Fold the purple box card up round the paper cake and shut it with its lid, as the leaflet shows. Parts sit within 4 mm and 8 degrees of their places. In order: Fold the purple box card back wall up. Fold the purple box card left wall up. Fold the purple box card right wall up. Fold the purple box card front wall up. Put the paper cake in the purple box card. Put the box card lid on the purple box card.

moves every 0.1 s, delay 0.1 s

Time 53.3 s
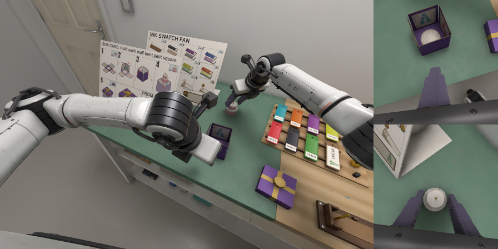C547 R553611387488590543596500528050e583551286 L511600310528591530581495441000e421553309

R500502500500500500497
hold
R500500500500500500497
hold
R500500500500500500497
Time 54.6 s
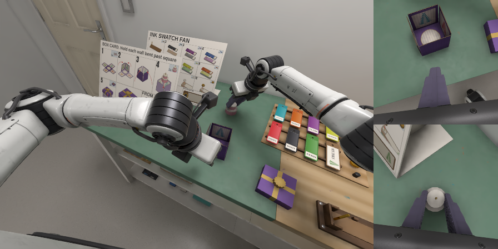C547 R553612387488590543596500528036e583552286 L511600310528591530581495441000e421553309

R500489498
R496480493500497500500
R491474486500492500500
R487470476500487500500
R483469468500483500500
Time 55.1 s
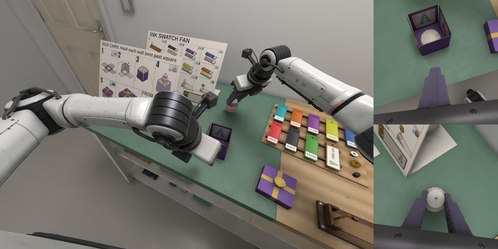C547 R550603382484589542593499536036e587549285 L511600310528591530581495441000e421553309

R480468463500481500500
R479470460499479500500
R479474458499478500500
R479478456499477500500
R478485454499477501500
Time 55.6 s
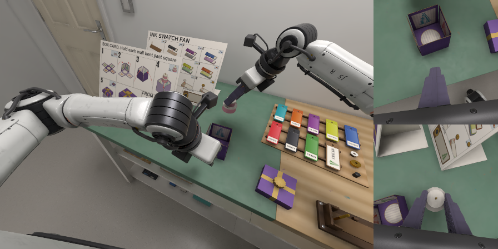C547 R539587361471589534574498567036e600546279 L511600310528591530581495441000e421553309

R477491452499478501500
R478499453498480500500
R480505457498482500500
R484507468499487501500
R489506479499492501500
